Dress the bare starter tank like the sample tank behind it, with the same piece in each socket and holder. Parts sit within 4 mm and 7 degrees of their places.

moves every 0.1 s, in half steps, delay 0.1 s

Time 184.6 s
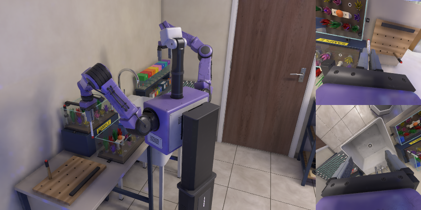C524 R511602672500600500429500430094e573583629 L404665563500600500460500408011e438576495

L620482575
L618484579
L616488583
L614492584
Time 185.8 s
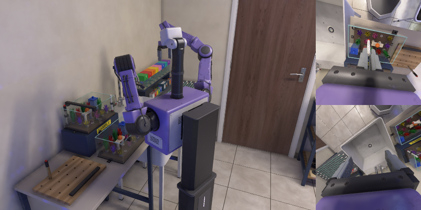C524 R511602672500600500429500430094e574583629 L456662604499600499461499408011e460574525

L583546593e494558588
L560572572e489560578
L539590548e480558563
L519590525e478548547
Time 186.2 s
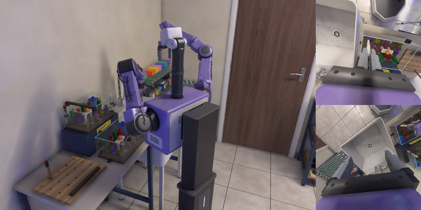C524 R511602672500600500429500430094e574583629 L469672619500600499461499408011e460585543

L509570508
L504542502502500499500
L502518499
hold
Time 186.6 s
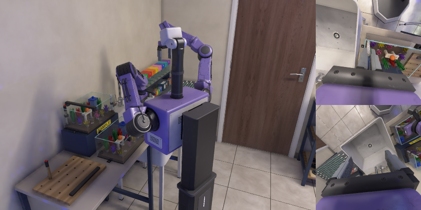C524 R511602672500600500429500430094e574583629 L470681620500600500460500408011e458589546

hold
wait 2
L500504500
L500510500
L500514500
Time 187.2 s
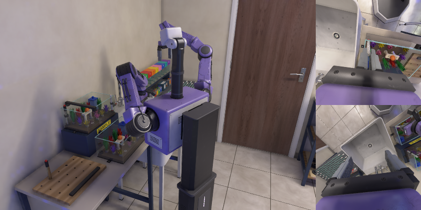C524 R511602672500600500429500430094e574583629 L470682620500600500460500408011e458589546

L500514500
L500514500
L499514498502500499500
L499514498
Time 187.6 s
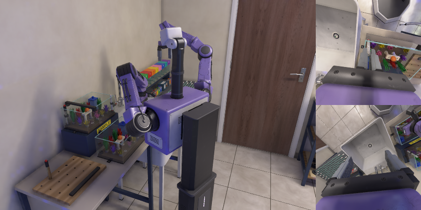C524 R511602672500600500429500430094e574583629 L470684620500600500460500408011e458590547

L500514500
L500514500
L500514500e489510506
L500514500e484512505
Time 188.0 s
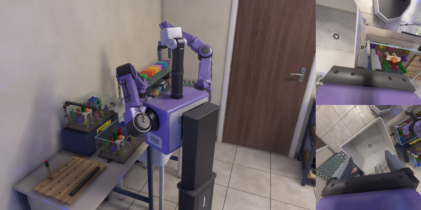C524 R511602672500600500429500430094e574583629 L470686620501600500460501408011e458590548

L500514500e481514505
L500514500e488512504
L500514500e494508505
L500514500e499506506
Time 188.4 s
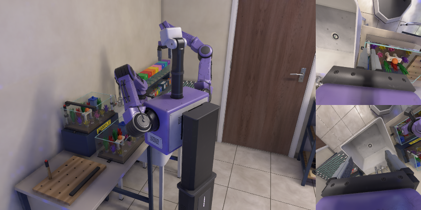C524 R511602672500600500429500430094e573583629 L470689620501600501460501408011e455592548

L500514500e499506506
L500514500
L500514500
L499514498
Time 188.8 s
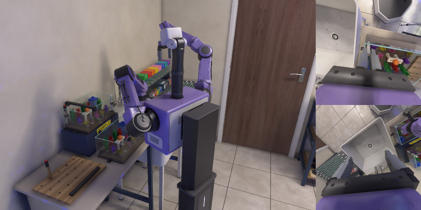C524 R511602672500600500429500430094e574583629 L470691620501600501460501408011e455594549

L499514498
L502514499
L502514499
L500514500e495510506
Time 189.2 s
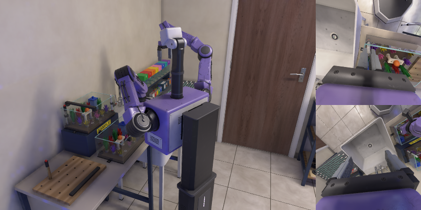C524 R511602672500600500429500430094e574583629 L470694620501600501460501408011e455595550

L500514500e489512506
L500514500e486514505
L500514500e486514505
L500516500e489512506
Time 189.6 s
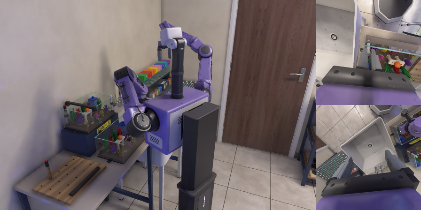C524 R511602672500600500429500430094e573583629 L470696620501600501461501408011e453597551

L500514500e494510505
L500514500
L500514500
hold
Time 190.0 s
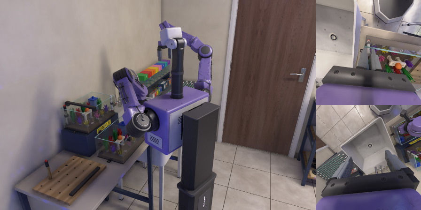C524 R511602672500600500429500430094e574583629 L470698620501600501460501408011e453598552

hold
hold
hold
L500500497500500500510
L500500497500500500507
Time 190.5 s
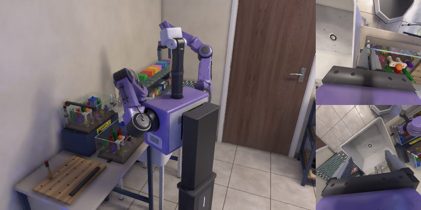C524 R511602672500600500429500430094e573583629 L470700620501600501460501408011e453598552

hold
L500500500
L494490495
L481470485
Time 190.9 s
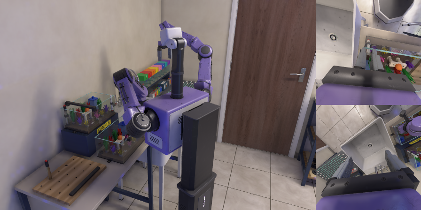C524 R511602672500600500429500430094e573583629 L470700620501600501460501408018e453598552

L457456463
L428456439
L406464419e439456423
L395472409e433462415
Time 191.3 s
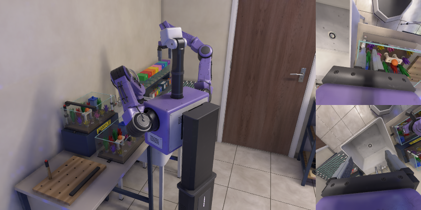C524 R511602672500600500429500430094e573583629 L462693614500600501461501408018e447591543

L392480404498500501503e435468411
L392484404e441474409
L392488404e444482407
L392488404e446488406
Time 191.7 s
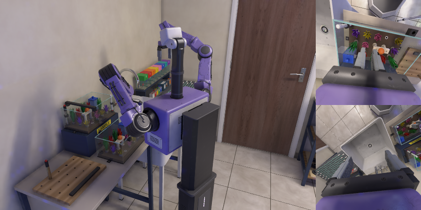C524 R511602672500600500429500430094e574583629 L444690598500600501460501408021e436586528

L389490403498500501503
L389492403
L389494403e459506403
L389496403e461512402
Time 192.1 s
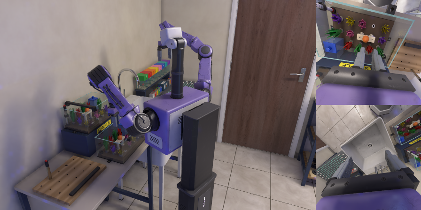C524 R511602672500600500429500430094e574583629 L426688583500600501460501408024e428585511

L391498402497500500503e465518404
L389498403e470520407
L389500403e475524411
L389502403e477528414
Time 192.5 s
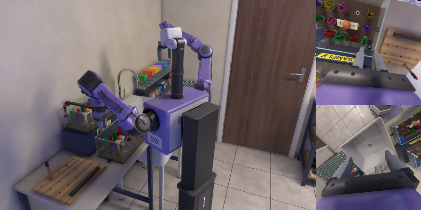C524 R511602672500600500429500430094e573583629 L410688569501600501460501408027e424588499

L388502402498500501503e481530419
L388504402e485532424
L388506402e485536431
L388508402e487538437
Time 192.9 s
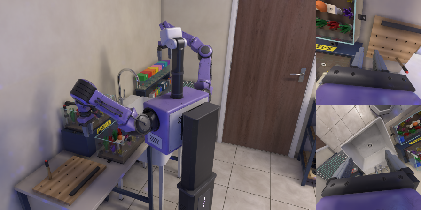C524 R511602672500600500429500430094e574583629 L390688551501600501460501408030e419594482

L388510402e486540445
L388512402e487542452
L388514402e485544461
L391518402e484546469
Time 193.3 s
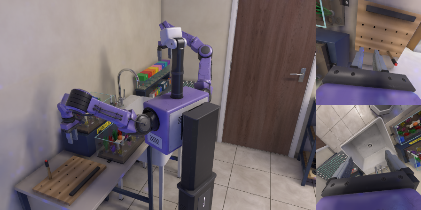C524 R511602672500600500429500430094e574583629 L374689538501600501460501408030e418599475

L391524402e481548479
L392532404e479552489
L405540414e479550496
L425548434
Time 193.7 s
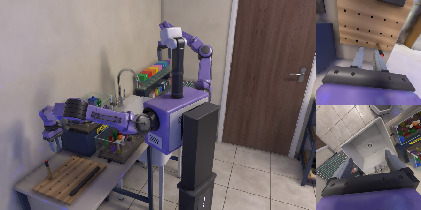C524 R511602672500600500429500430094e574583629 L356693522501600501460501408030e415608471

L452544456
L475528477
L490512490
hold
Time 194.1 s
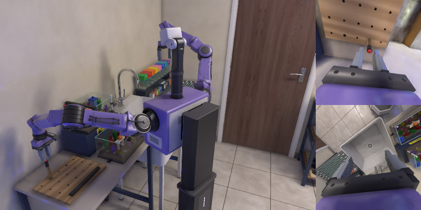C524 R511602672500600500429500430094e574583629 L346700514501600500460501408030e412614472

hold
hold
L497514500
L497528500
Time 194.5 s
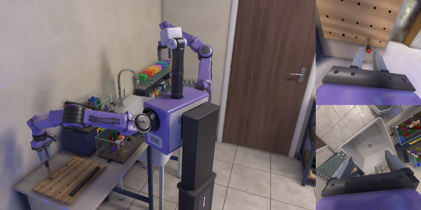C524 R511602672500600500429500430094e574583629 L346700513501600500460500408030e412614472

L497536500498500501500
L500534500
L500522500
hold
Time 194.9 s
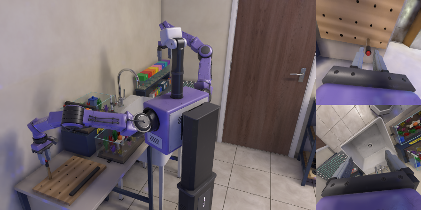C524 R511602672500600500429500430094e574583629 L346706513500600499460499408030e410616474

L500504500
hold
hold
L500500500500500500483
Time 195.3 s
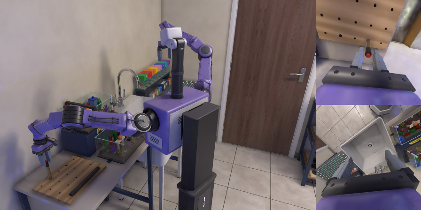C524 R511602672500600500429500430094e574583629 L345707513500600499460499408030e410616474

hold
hold
hold
L500494500
L500472500
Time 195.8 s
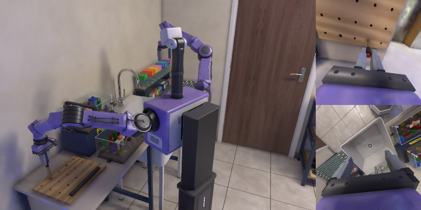C524 R511602672500600500429500430094e574583629 L345707513500600499460499408017e410616474

L504444505
L520418520e519466483
L542404539e525456483
L558402556
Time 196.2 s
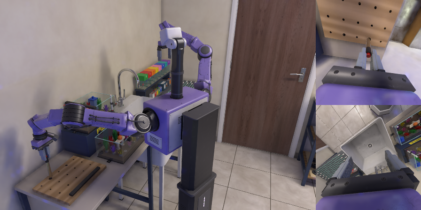C524 R511602672500600500429500430094e573583629 L348696516500600500461500408017e413611471

L569406568
L576412573
L578418576e528444511
L582422578e528448517
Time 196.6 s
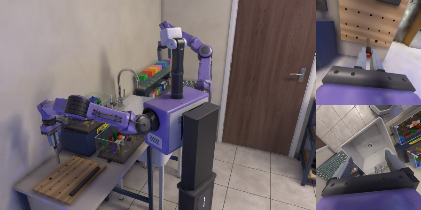C524 R511602672500600500429500430094e573583629 L358682526499600499460499408017e417603472

L583426580502500499500
L584428581
L586432583
L587436587e529450541
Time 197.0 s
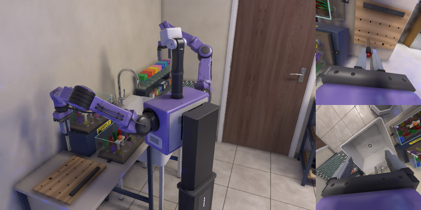C524 R511602672500600500429500430094e573583629 L372670539499600500460500408017e422594475

L589440588e527456542
L591444589e528458547
L591452589e529460551
L592462591e529464558
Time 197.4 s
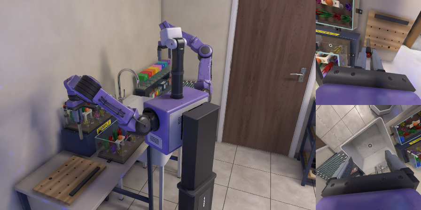C524 R511602672500600500429500430094e573583629 L388659555499600500460499408017e428585484

L592480591e524470562
L584516581
L568556566
L544594542
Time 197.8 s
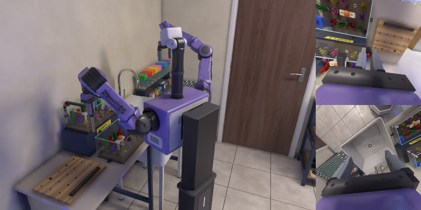C524 R511602672500600500429500430094e574583629 L402660569499600499460499408017e431581494

L520614520e473524541
L506610505e469528529
L502592499
L500558497
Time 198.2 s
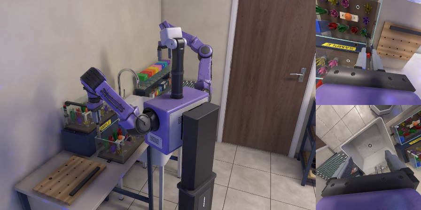C524 R511602672500600500429500430094e574583629 L405675572500600499460499408017e428583499

hold
L500508500
hold
hold
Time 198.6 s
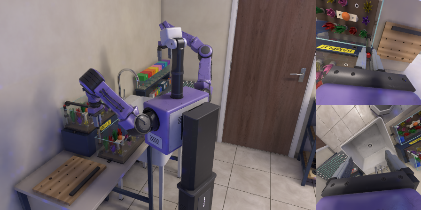C524 R511602672500600500429500430094e574583629 L405681571500600500460500408017e426585501

hold
hold
hold
L500502500498500501500
L500506500
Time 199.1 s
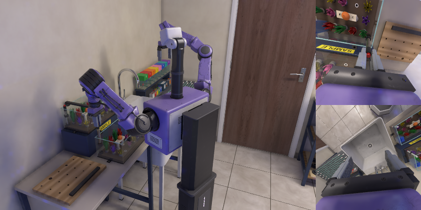C524 R511602672500600500429500430094e574583629 L405681571500600500460500408017e426585501

L499510498
L499512498
L500514500
L500514500
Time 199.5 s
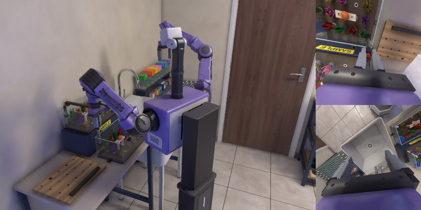C524 R511602672500600500429500430094e574583629 L405682571499600499460499408017e426585502

L500514500
L500514500
L500514500
L500514500
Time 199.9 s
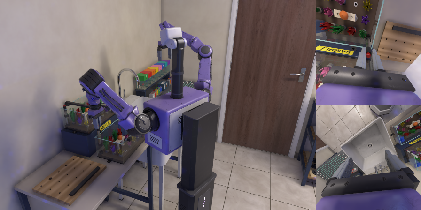C524 R511602672500600500429500430094e574583629 L405685571499600499460499408017e426586503

L502514499
L502514499
L500512500
L500512500
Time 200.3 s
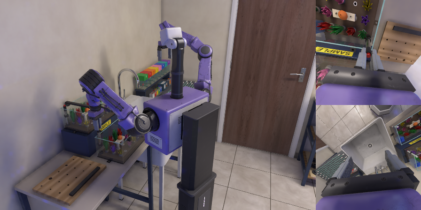C524 R511602672500600500429500430094e574583629 L405687571499600499460499408017e425587504

L499514498
L499514498
L500514500
L500514500
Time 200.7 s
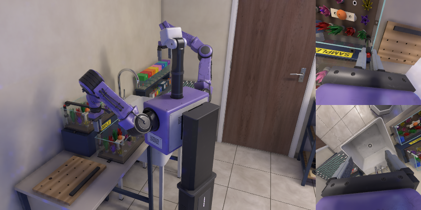C524 R511602672500600500429500430094e574583629 L405690571499600499460499408017e424588505

L502514499
L502514499
L502514499e492508503
L500514500e492508503
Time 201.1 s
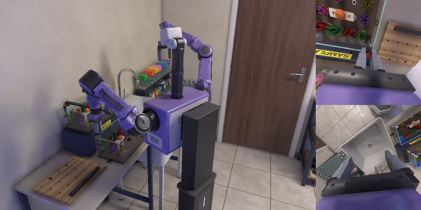C524 R511602672500600500429500430094e574583629 L405692571499600499460499408017e424588506

L500514500e494508505
L500514500e496506505
L500512500e496506505
L500512500e496506505
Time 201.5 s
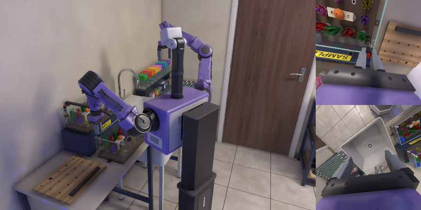C524 R511602672500600500429500430094e574583629 L405694571499600499460499408017e423589507

L500514500e496506505
L500514500e496506508
L500514500e498506507
L500514500e498506507
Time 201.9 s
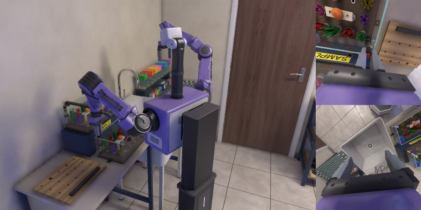C524 R511602672500600500429500430094e573583629 L405697571499600499460499408017e422590508

L500514500e496506505
L502512499e496504505
L502508499e498502504
Le500502503
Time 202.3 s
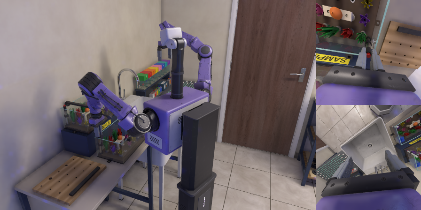C524 R511602672500600500429500430094e574583629 L405699571499600499460499408017e422591509

L500502500
L500500500
hold
hold
L500500500500500500510
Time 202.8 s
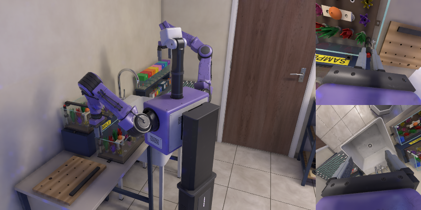C524 R511602672500600500429500430094e573583629 L405700571499600499460499408017e422591509

L500500500500500500507
hold
hold
L500484497500498500500
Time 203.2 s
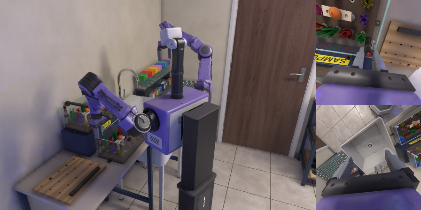C524 R511602672500600500429500430094e573583629 L405700571499600499460499408027e422592509

L499456496500492500500
L499434486500482500500
L498430471500468500500e527462457
L497446452500458500500e528464451
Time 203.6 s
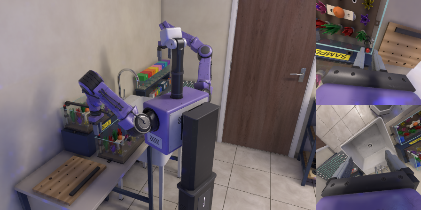C524 R511602672500600500429500430094e573583629 L404693570499600499466499406024e424589507

L494468439500452500500e525470451
L492488430500450500504e523476455
L492502426500450500500
L492514423499450498503
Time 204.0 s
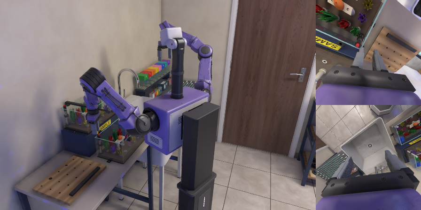C524 R511602672500600500429500430094e573583629 L404687560499600500493499400028e428583499

L492522423499450498500
L492530420500450500500
L491534419500450500500
L491540419498450501505e509494483
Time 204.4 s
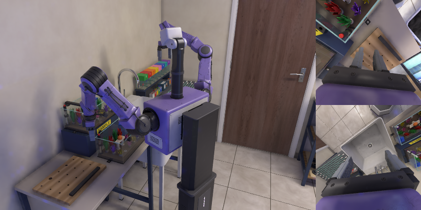C524 R511602672500600500429500430094e573583629 L402691547500600499521499402031e431581493

L491544419498450501500
L492550420500450500500
L491552419500452500500
L491556419500452500500
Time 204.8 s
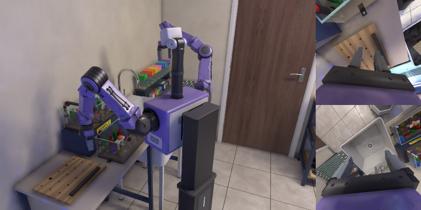C524 R511602672500600500429500430094e573583629 L401700532500600500552499414036e432580490

L492560420498450501500
L492566420498450501503
L492570423498450501500
L491574429501450502500
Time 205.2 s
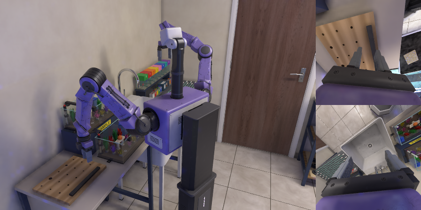C524 R511602672500600500429500430094e574583629 L399711519501600499574499433039e429582492

L491580432501450502500e454542512
L494582442501456502500e451548515
L496578458498462501500e453550521
L498560474498474501500e463542521
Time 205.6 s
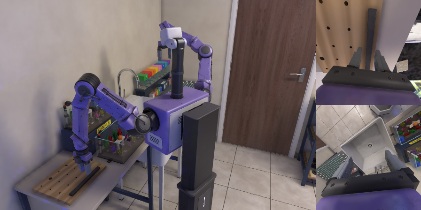C524 R511602672500600500429500430094e574583629 L398723510500600500588500452039e423588494

L499534488498484501500e478526514
Le492510506
hold
hold
